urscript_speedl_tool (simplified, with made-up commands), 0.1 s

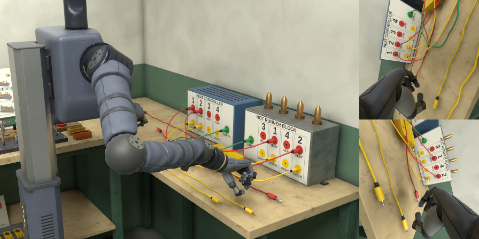R 202 638 1324, 50 84 -20, 54 -13 83, 6, tips 18 32 107, 18 62 108, 6 44 74, -10 41 66, -22 39 59. L -197 627 1951, -11 86 49, -98 -1 -21, 6, tips 18 -32 107, 18 -62 108, 6 -43 74, -10 -41 66, -21 -39 60. Base. Camera 1542, 0 29 96, 100 0 0

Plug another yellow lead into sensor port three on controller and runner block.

right: speedl(in_tool([0.007, -0.033, 0.029, 0.69, 0.01, 0.70]), a=5)
right: rq_move(239)
right: set_thumb([0.000, 0.000, 0.000])
right: set_index([0.000, 0.000, 0.000])
right: set_middle([0.000, 0.000, 0.000])
right: set_ring([0.000, 0.000, 0.000])
right: set_little([0.000, 0.000, 0.000])
left: speedl(in_tool([0.014, 0.056, 0.057, -0.43, -0.02, -0.78]), a=5)
left: rq_move(239)
left: set_thumb([0.000, 0.000, 0.000])
left: set_index([0.000, 0.000, 0.000])
left: set_middle([0.000, 0.000, 0.000])
left: set_ring([0.000, 0.000, 0.000])
left: set_little([0.000, 0.000, 0.000])
set_base([0.000, 0.000, 0.00])
